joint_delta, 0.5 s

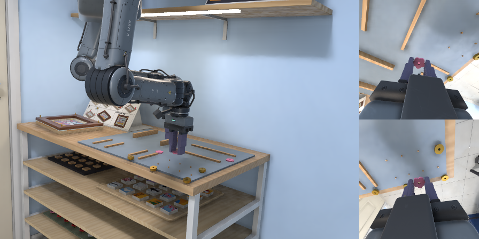R joints -13 12 -41 107 -10 -90 23, 245 -42 85, 0 0 -100, 50 -87 0, 30. L joints -23 7 -14 112 -10 -88 -11, 277 169 86, 0 0 -100, -60 -80 0, 30. Torso joints 619. Base. Camera -79 -1112 402, 29 94 -18, 96 -28 6

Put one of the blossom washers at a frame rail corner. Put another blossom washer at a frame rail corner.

R502499498498500500501470 L499499503501499500498471 B501584610
